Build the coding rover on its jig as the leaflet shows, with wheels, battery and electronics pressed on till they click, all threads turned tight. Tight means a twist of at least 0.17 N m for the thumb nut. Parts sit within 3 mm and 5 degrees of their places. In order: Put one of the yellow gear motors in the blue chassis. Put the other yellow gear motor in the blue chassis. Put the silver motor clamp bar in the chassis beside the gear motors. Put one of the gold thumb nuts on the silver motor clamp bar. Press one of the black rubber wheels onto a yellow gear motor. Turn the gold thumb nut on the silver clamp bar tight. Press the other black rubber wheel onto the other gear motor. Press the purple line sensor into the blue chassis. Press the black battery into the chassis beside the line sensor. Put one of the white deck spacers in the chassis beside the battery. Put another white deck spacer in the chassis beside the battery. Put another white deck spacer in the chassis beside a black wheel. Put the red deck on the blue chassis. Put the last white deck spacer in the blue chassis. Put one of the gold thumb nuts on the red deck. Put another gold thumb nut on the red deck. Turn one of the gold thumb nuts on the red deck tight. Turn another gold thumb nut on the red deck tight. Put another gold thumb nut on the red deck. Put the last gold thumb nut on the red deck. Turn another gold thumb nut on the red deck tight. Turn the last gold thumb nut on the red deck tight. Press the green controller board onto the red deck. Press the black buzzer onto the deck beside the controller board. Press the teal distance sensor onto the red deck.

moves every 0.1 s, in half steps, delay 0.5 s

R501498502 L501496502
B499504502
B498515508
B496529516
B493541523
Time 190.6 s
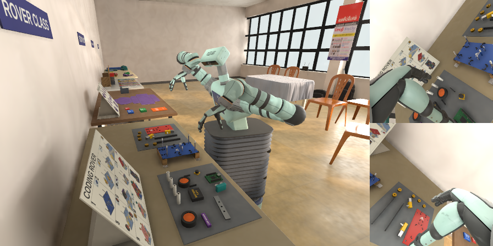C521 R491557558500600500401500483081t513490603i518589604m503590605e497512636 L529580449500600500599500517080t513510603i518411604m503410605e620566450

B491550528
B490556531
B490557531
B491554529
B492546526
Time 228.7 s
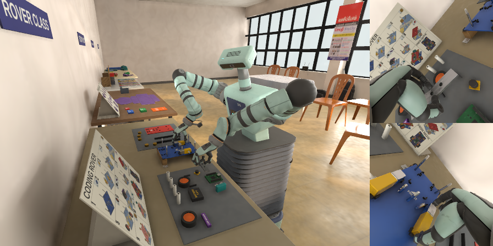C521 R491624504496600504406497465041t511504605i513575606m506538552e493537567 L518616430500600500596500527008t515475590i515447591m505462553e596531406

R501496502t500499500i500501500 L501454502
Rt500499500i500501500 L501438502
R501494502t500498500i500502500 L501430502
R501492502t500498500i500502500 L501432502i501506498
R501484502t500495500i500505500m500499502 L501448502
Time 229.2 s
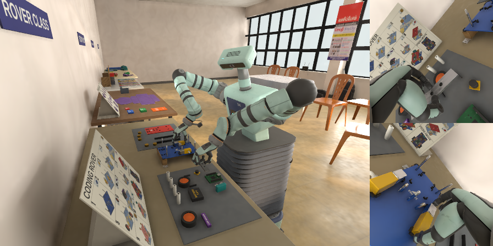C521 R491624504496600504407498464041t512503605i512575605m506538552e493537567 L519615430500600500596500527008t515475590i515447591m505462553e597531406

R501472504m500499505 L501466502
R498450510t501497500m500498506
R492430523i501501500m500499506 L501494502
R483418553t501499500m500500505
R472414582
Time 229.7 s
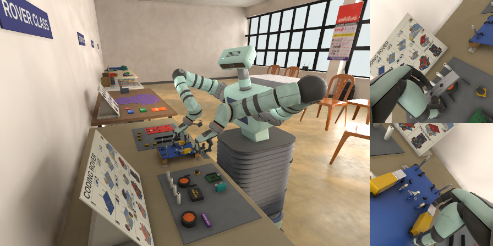C521 R491623504496600504407497464046t512500604i512579605m506538552e493536568 L519599430500600500596500527008t514476590i515447591m505462553e605529406

R466424599m500500502
R465438601
R474466574m500500501
R485492544 L502496500
R493500519
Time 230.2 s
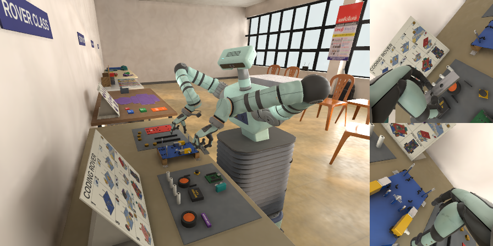C521 R488606512496600503407497464051t512496604i513583605m506536560e498525587 L518596430500600500596500527008t513475590i515447591m505462553e605528406

R499500506 Lt501495498
hold
hold
hold
hold
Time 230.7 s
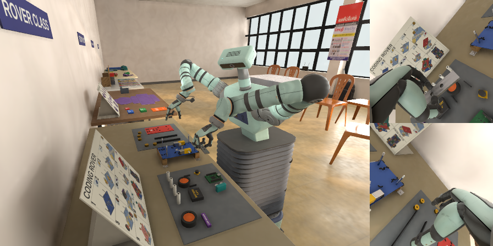C521 R481596531496600503407497464052t513495604i513583605m506536562e505525608 L519596431500600500596500527008t513475590i515447591m505462553e605528406

R502496500
R504496501
hold
hold
hold
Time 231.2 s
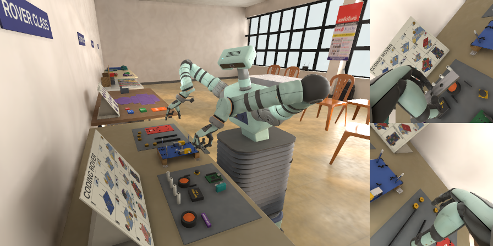C521 R481596531496600504407497464052t513495604i513583605m506537562e505525608 L518596431500600500596500527008t514476590i515447591m505462553e605528406

L502496500
L506492491500498500500
L513486479500494500500
L520482468500490500500
L526480461500488500500e533518490
L529480458500490500500e537522491
L529486464500490500500e534532486
L526494478e526534486
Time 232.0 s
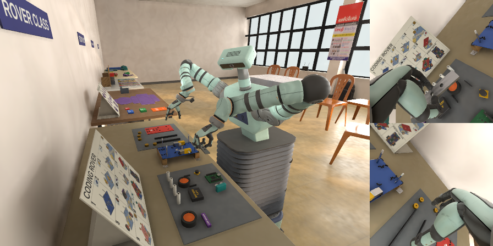C521 R481596532496600504407497464052t513495604i513583605m506537562e505525608 L519595429500600500596500528008t514476590i515447591m505462553e608530405

L520502493498500500500e514516495
L514504503e506498501
Le500518492
L504500509500504500500e494560476
L501508523500510500500e477594468
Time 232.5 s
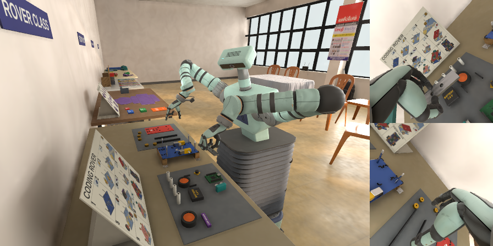C521 R482596531496600504407497464052t513495604i513583605m506537562e505524608 L526592419500600501593500537008t514476590i515447591m505462553e618540400

L494510540500518500500e458600471
L485508552500524500500e446586478
L484502556500524500500e445560489
L486500548500520500500e456538493
L492496531500514500500e467524498
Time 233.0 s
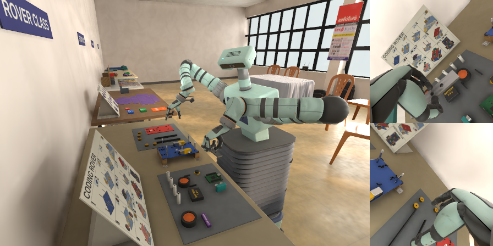C521 R482596532496600504407497464052t513495604i513583605m506537562e505525608 L527593420500600500594500534008t514476590i515447591m505462553e617552396

L499498514500506500500
L501496502
hold
hold
hold
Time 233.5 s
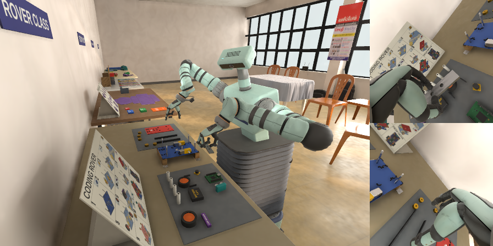C521 R481596531496600504407497464052t513495604i513583605m506537562e505525608 L523595432500600500599500515008t514476590i515447591m505462553e605566392

R502498500498500500500
R504500499495504495500
R508502494489510487500
R512506486482518479500
R515506481477524470500 Lt502495498i501506497
R517506473470532462500e490514500
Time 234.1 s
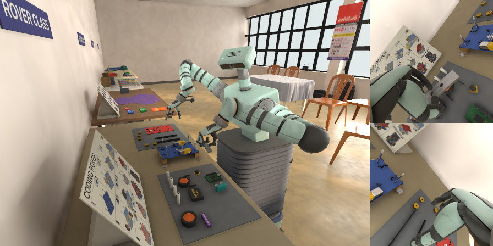C521 R482596531496600503407497464052t513495604i513583605m506537562e505525609 L523595433500600500599500514008t514476590i515447591m505462553e605566392

R519502465464540454500e489516502
R521494458457548446500e487524501
R516486452454556437500e487528503
R509474447450564428500e486532505
R498460442448572419500e486534505
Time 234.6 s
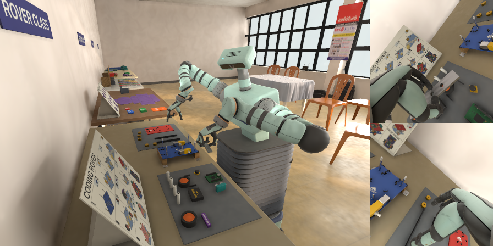C521 R485598527515598487403512479052t513495604i513583605m506537562e503528609 L523595433500600500599500514008t515476591i515447591m505462553e605566392

R483446442446578411500e488534507
R463434448444584402500e489536510
R443424457441588395500e491538512
R425420471441590387500e492536508
R406420487439590380500
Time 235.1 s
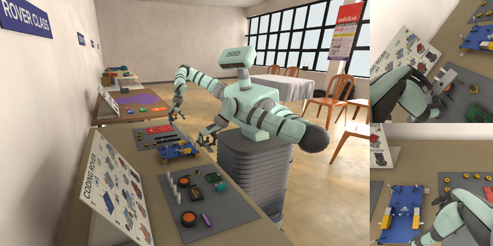C521 R489593511542561433425565512052t513495604i513583605m506537562e500535610 L523595433500600500599500514008t516476591i515448591m505462553e605566392

R389426506438588376500
R381438524436584373500
R378452542432580372500
R379468557430578374500
R383484568430574382500
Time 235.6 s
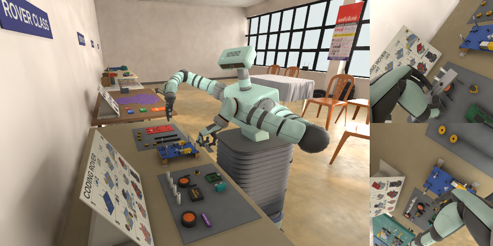C521 R472572498488489401523596486052t513495604i513583605m506537562e498544613 L523595433500600500599500514008t516476591i515448591m505462553e605566392

R391500574433572393500e496522501
R403514575441570405500e493524496 Lt499494498
R418530575450568418500e490526491
R436544569462564427500e489522487
R458554562475556432500e487524485
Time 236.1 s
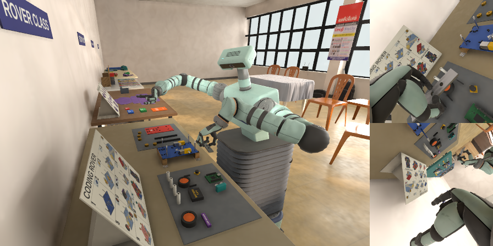C521 R436560510413508451549500413052t513495604i513583605m506537562e498550615 L523595433500600500599500514008t516476591i515448591m505462553e605566392

R479560553487546437500e489524485
R498564541494536439500e485522478
R513560532498528442500e488520481
R523554522498520448500e490520483
R529544515499512452500e493518486
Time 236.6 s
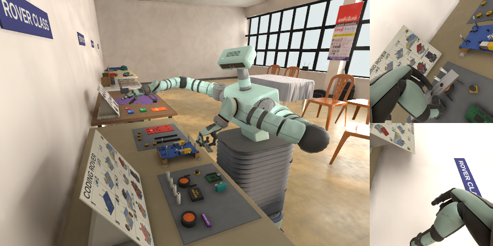C521 R412570531426566489465447422052t513495604i513583605m506537562e496555614 L523595433500600500599500514008t515476591i515448591m505462553e605566392

R533538510500506457500e492516484
R532528506500502465500e493514486
R528520503501500471500e495512488
R524514504499500479500e494510490
R516506502499500487500
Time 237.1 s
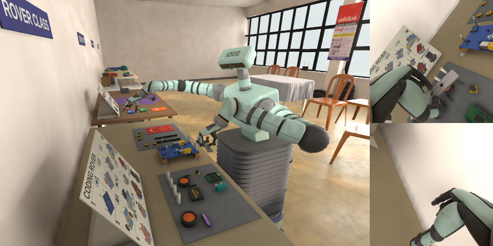C521 R415588541470595500423476441052t513495604i513583605m506537562e494561611 L523595433500600500599500514008t515476591i515448591m505462553e605566392

R508500502499500494500
R504496501500500498500
hold
hold
hold
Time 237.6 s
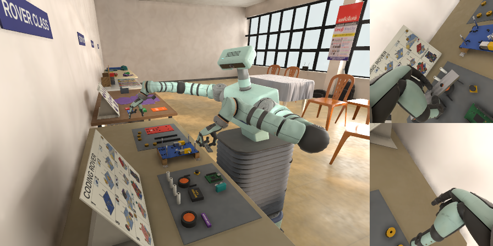C521 R423596542498600500418498442052t513495604i513583605m506537562e493563609 L523595433500600500599500514008t515476591i515448591m505462553e605566392

hold
Rt500499500i502502500m499500508
Rt500497500i504504500m498506526
Rt500495499i506505499m499529540
Rt500495499i505504499m500547534
Rm500546518
Ri502503499m502530504
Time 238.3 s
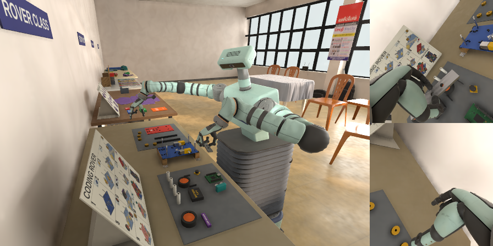C521 R424596542500600500418500442052t513495604i513583605m506536562e493563609 L523595433500600500599500514008t515476591i515448591m505462553e605566392

Rm501514500
hold
R501502502t500505501i500495500m500493499 L498494508
R503512503t500510501i500490500m500489499 L490486524500498500500
R502530500t500514501i500490500m500489500 L478484548500494500500
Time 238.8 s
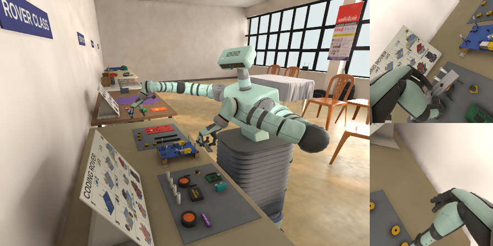C521 R424596542500600500418500442081t513490603i519587605m504581606e493563609 L523595433500600500599500514008t515476591i515448591m505462553e605566392

R501552502t500513500m500488500 L463490577500492500500
R501570502t500512500i500493499m500488500 L451496601500490500500
R501578502t500512500i500489500m500488500 L446496612500490500500e346504549
R502576500t500506500i500489500m500495500 L445498616500490502500e352498567
R504572501t500505500i500495500m500495500 L445508616501488502500e365494580
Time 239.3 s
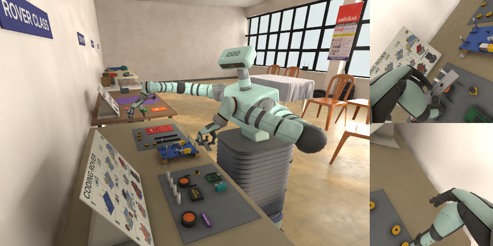C521 R424598542500600500418500442072t513496604i520579607m505581605e493565609 L521594437500600500599500516008t515476591i515448591m505462553e596567393

R504560501t500503500i500497500 L445526614501488502500e382502588
R502540500t500503500 L448550611501488502500e401524595
R502520500t500501500i500498500 L456566596501490502500e427544587
Rt500502500m500499500 L469574569502494500500e455558565
Rt500501500 L482566539504496501500e480560538
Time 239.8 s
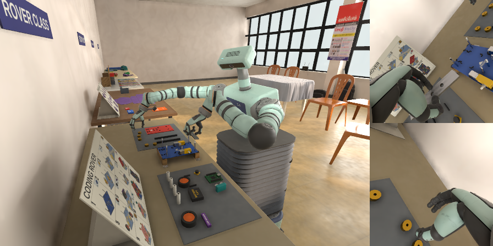C521 R424619542500600500418500442042t513512605i520566606m505567605e494574610 L507594466501600499597500525008t515476591i515448591m505462553e556566408

L494546515
L502524500
L505510497
hold
hold
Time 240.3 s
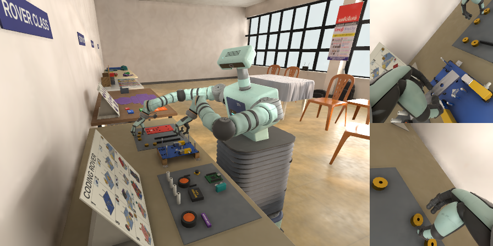C521 R424628542500600500418500442037t513515605i520564606m505564605e494577609 L494611491501600499594500533008t515476591i515448591m505462553e538575429

hold
L502496499
hold
R505494497 L503496497
hold
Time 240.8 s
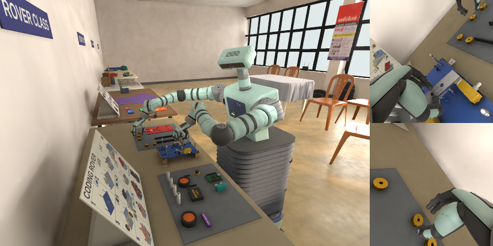C521 R424627542500600500418500442036t513515605i520564606m505563605e494577609 L494616492500600500594500534008t515476591i515448591m505462553e539579429

R503496497
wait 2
L504500501506500499500
L504504501511500497500
L504508501514500495500
L504508501514498495500
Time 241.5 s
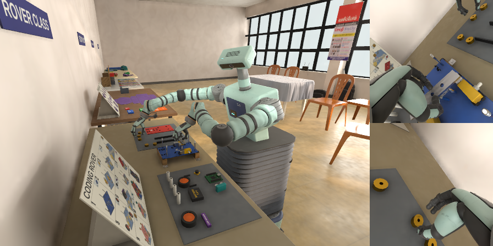C521 R424627542500600500418500442036t513515605i520564606m505563605e494577609 L494616492500600500594500534008t515476591i515448591m505462553e539579428

L500506498509498498500
L499504496
L499504496
L499504496
L502506499
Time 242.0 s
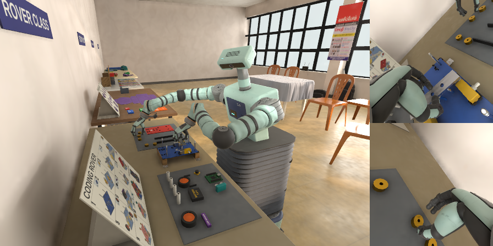C521 R424627542500600500418500442036t513515605i520564606m505563605e494577609 L494618492503600508594494534008t515476591i515448591m505462553e541582427

L504508501
L504508501
L502508500
L502508499
L504508499
